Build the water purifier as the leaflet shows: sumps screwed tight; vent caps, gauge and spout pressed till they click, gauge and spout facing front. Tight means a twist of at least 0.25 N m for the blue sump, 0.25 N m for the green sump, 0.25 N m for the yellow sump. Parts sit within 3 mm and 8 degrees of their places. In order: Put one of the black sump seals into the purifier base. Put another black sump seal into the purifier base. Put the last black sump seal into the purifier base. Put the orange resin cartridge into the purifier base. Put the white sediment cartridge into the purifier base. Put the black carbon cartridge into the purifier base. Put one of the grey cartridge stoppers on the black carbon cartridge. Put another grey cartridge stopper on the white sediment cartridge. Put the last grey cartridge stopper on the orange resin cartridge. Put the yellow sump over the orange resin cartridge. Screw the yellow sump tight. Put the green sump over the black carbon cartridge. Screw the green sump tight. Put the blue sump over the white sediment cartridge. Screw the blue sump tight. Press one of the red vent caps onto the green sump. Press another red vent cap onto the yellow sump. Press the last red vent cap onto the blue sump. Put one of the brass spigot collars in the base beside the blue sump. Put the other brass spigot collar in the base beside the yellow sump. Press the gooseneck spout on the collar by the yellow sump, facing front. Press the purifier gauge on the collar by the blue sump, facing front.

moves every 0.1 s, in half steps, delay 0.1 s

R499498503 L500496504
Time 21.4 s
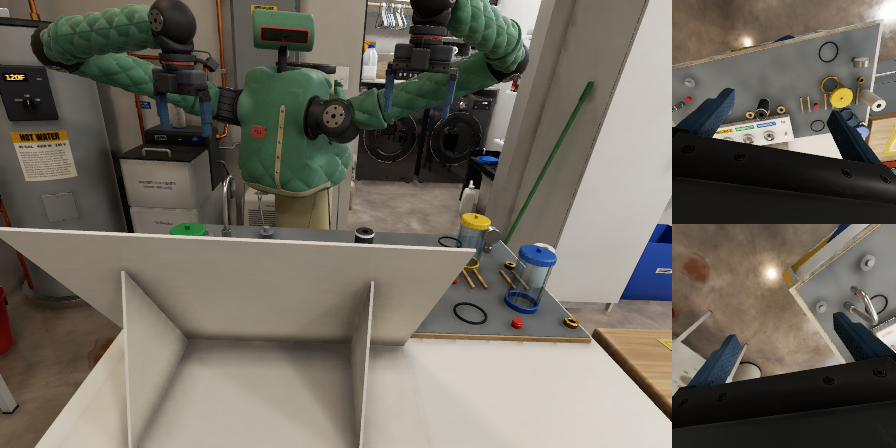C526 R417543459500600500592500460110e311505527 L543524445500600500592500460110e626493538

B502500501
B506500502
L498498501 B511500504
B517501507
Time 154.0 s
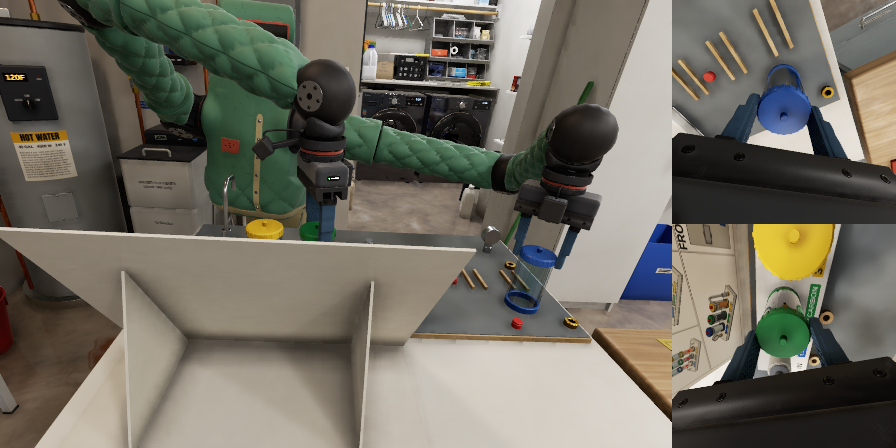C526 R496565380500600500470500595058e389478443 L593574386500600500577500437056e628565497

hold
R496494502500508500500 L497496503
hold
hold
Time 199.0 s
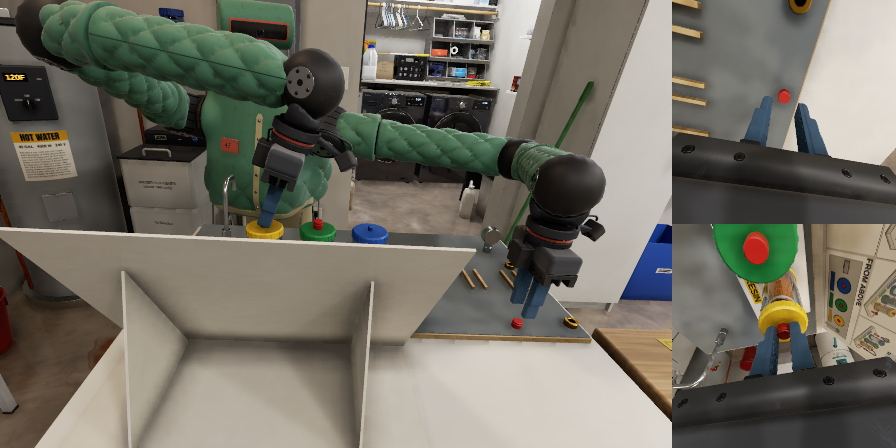C526 R474559380469595500501500400015e376495433 L583589370500600500501500400028e626552488

hold
R499504503
R499502503
R499500503
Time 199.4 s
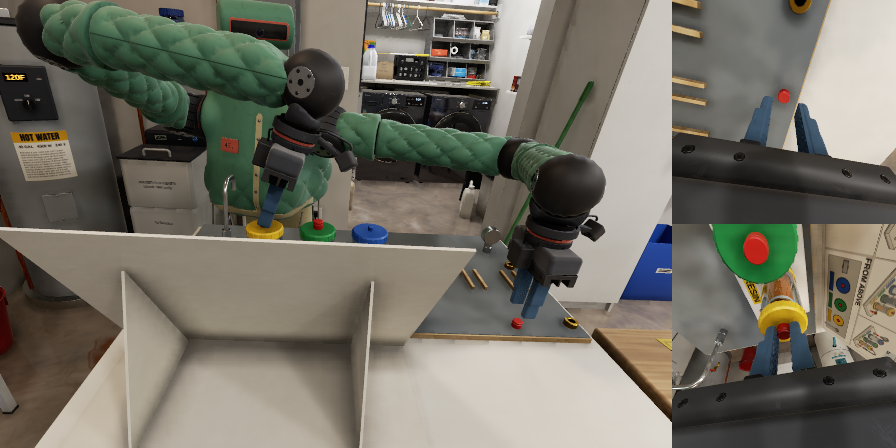C526 R474559380469595499501500400015e376495433 L583589370500600500501500400028e626552488

hold
hold
R499494503
R499490503
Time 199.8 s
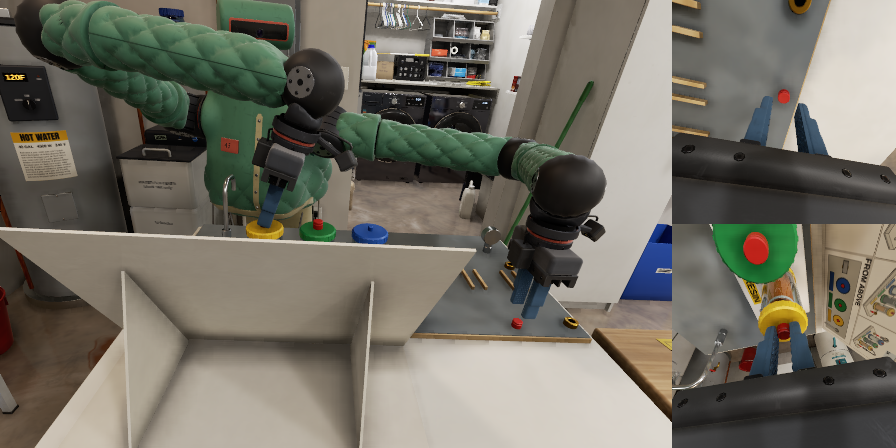C526 R474559380469595499501500400015e376495433 L583589370500600500501500400028e626552488

hold
hold
hold
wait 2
R499492503
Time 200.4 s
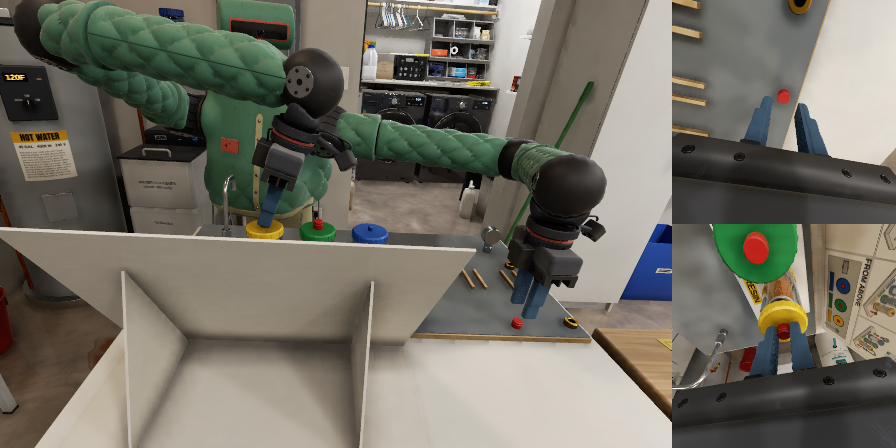C526 R474559380469595499501500400015e375495433 L583589370500600500501500400028e626552488

hold
hold
R499492503500500500510
hold
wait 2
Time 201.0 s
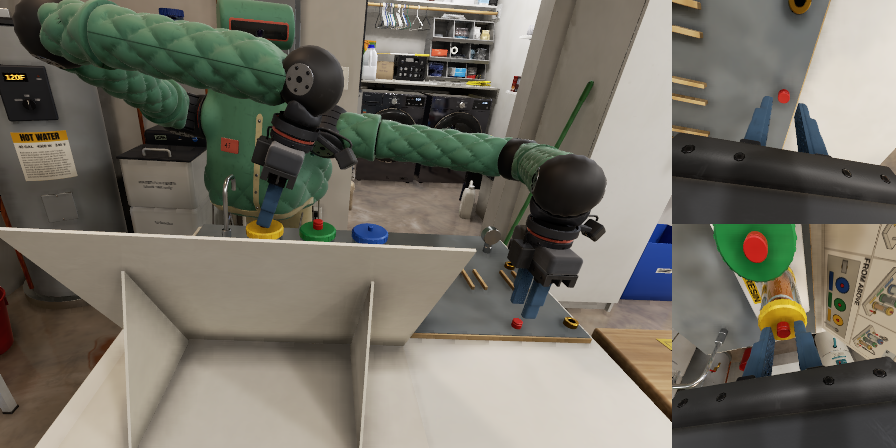C526 R474558380469595499501500400025e375495433 L583589370500600500501500400028e626552488

R497490503500498500500 L499502503
R494472507502496499500 L499512503
R477460523501490497500 L499522503
R450462550502482495500 L497526503
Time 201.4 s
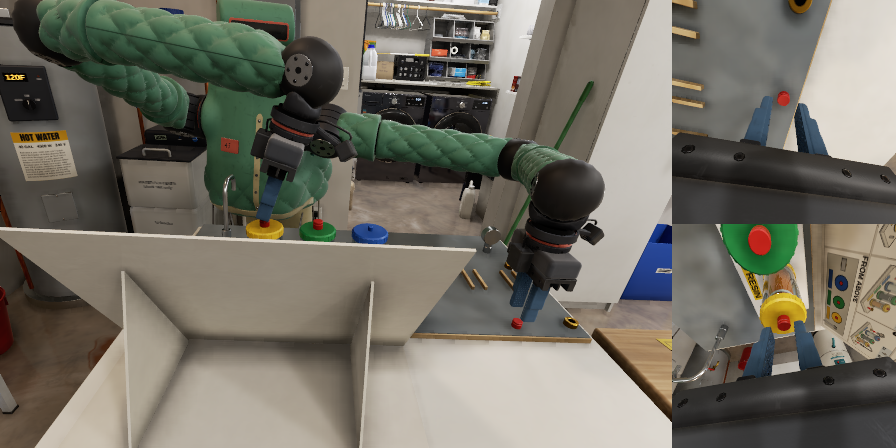C526 R473554382470595499505500400025e372493435 L583593370500600500501500400028e626552488

R428472570506474493505e412490514 L495522504
R417482579507464491500e398500516 L497516503
R418492579507458491500e396512516 L499508503
R420496578509452490500e394524517 L501504502
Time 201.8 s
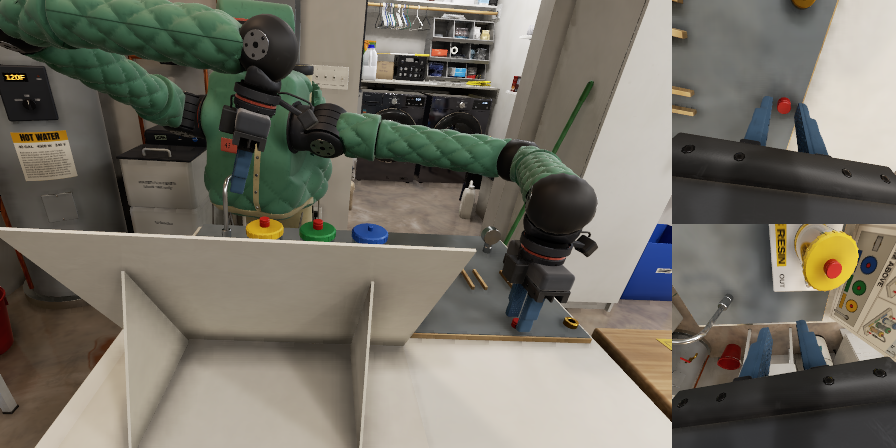C526 R458550395476597496526502404030e355490438 L583597370500600500501500400028e626553488

R422500577509448490500e395532519 L501500502498500501472
R421502580506446489500e393536524
R421502580504450489500
R418500579503454492500
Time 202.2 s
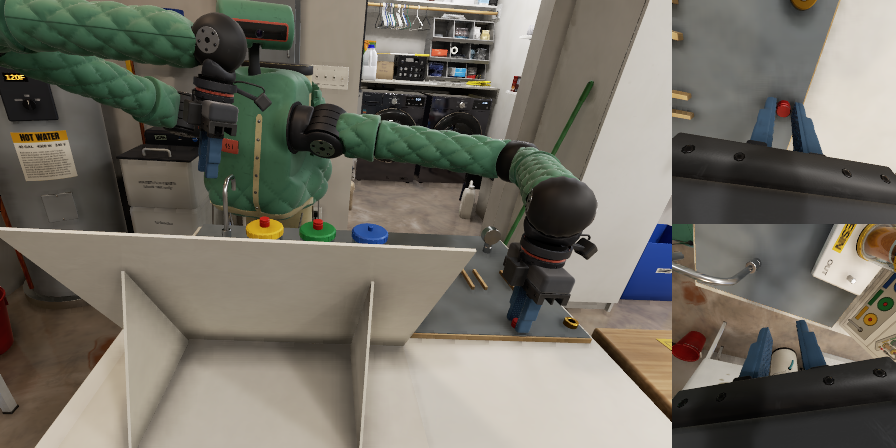C526 R439551414487599492565502424030e322496447 L583597370500600500501500400015e626554489

R423502574502462495500
R430502569503470497500
R445502554501480497500e444516531 L499486503
R462500538501488497500e461514521 L499468503
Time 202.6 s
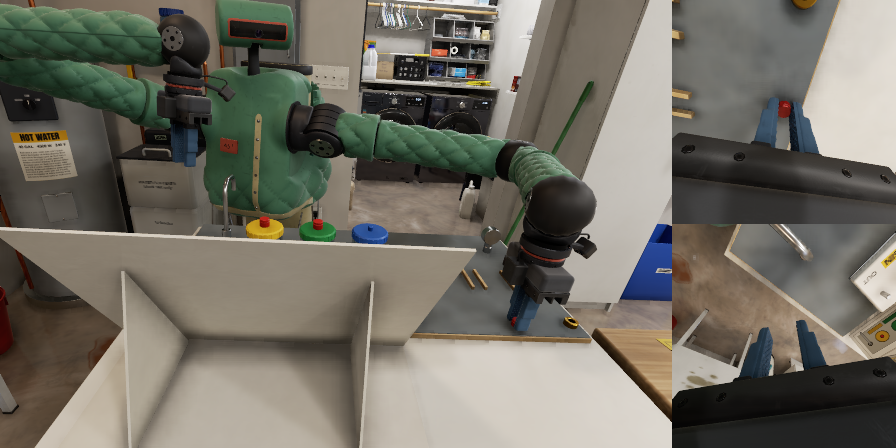C526 R424551427493599490580500440030e304501455 L583597370500600500501500400015e626554489

R480498524502494499500e483512507 L493440503
Re497510497 L486412504
R497498503 L473398507
R497498503500500500500 L456396510
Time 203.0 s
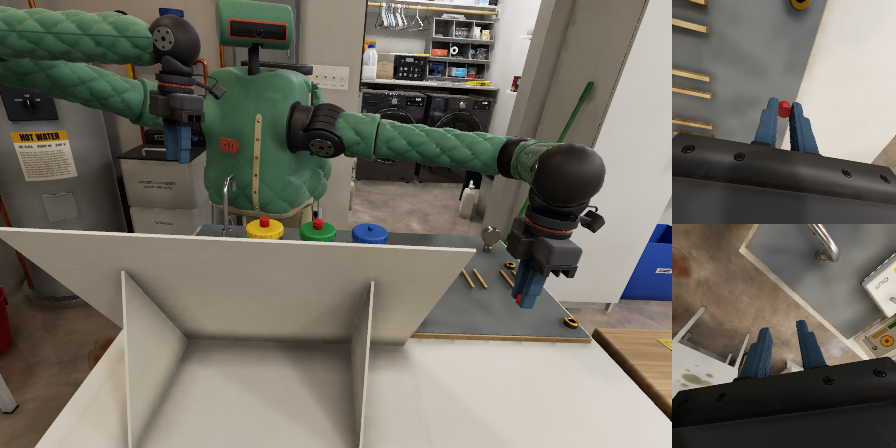C526 R422551430493599490582500443030e301502457 L581583370500600499501499400015e626552487

R497498503 L438404513
L422418516
L408434518e483448460
L399450517e480448459
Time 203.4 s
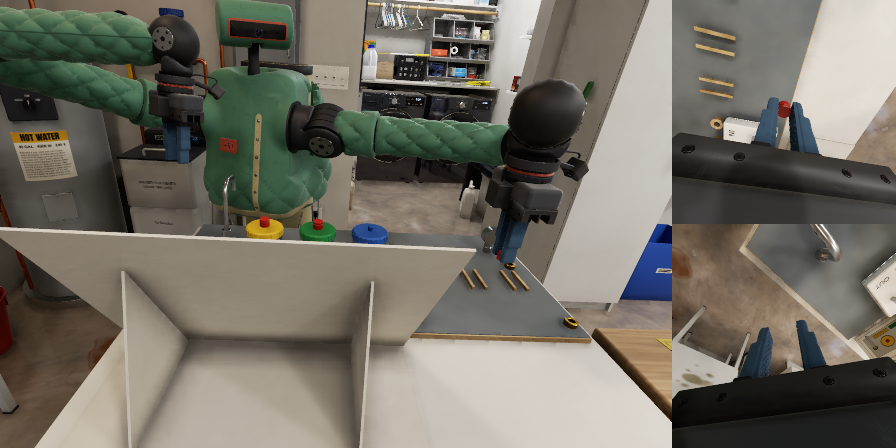C526 R422551430493599490582500443030e301502457 L564563373500600499501499400015e623540480

L393470520
L391476521
L388482522
L388486522
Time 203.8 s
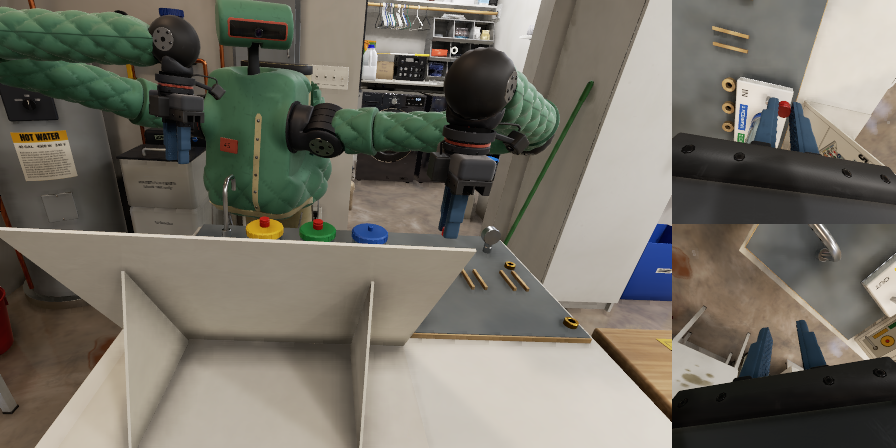C526 R422552430493599490582500443030e301502457 L544558376500600500501500400015e620532475

L395486519e466448451
L405486517
L424490515
L448492511
